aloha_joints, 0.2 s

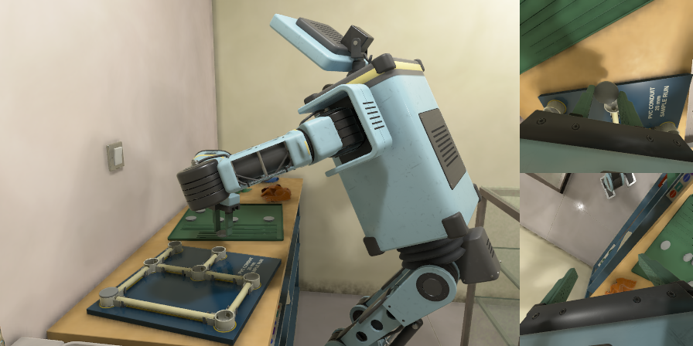R joints 109 73 -63 140 104 -104 84, 323 -299 1006, 0 0 -100, 27 96 0, 110. L joints 89 52 -78 114 -110 89 -34, 442 244 806, 0 1 -100, -100 9 0, 42. Torso joints 405. Base. Camera -297 1074 1249, 57 -79 -23, -82 -58 -2
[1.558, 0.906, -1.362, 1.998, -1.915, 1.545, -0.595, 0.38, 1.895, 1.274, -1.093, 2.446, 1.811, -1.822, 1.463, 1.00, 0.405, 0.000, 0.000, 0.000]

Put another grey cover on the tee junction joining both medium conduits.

[1.525, 1.067, -1.344, 2.057, -1.898, 1.498, -0.687, 0.28, 1.895, 1.273, -1.094, 2.446, 1.811, -1.823, 1.464, 1.00, 0.405, 0.000, 0.000, 0.000]
